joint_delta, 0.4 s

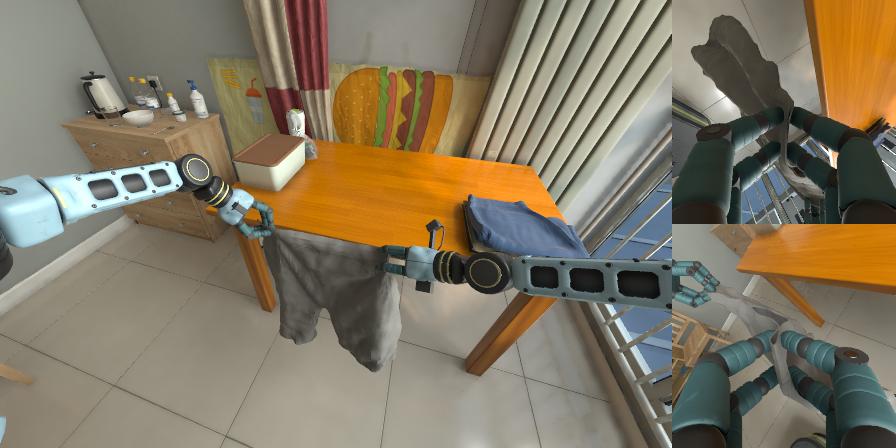R joints 111 44 -134 111 130 3 100, 536 -42 125, 47 73 -49, 43 -68 -60, 0, tips 19 -10 129, 19 4 127, -19 8 128, -19 -8 128. L joints 109 52 -124 76 133 -51 151, 608 265 125, 29 -47 -83, 74 -44 50, 0, tips 18 9 129, 19 -7 128, -19 -9 130, -19 7 129. Torso joints 598. Base. Head 8 40. Camera 139 12 558, 76 11 -65, 14 -99 0

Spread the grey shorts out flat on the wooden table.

R470453476466548510542500t500519490i500478486m500474484r500527483 L434489513478503538470500t500483491i500526484m500528482r500474483 B500500500
